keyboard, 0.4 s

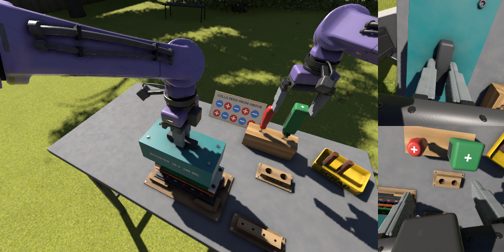R 312 320 388, -1 100 0, 99 1 -17, 94. L -19 350 298, -1 100 0, 45 0 89, 19. Base. Head 3 45. Camera 571, 0 71 70, 100 0 0

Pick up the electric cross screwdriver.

R> d33 r2 w21 e12 L> d8 f8 s5 x19
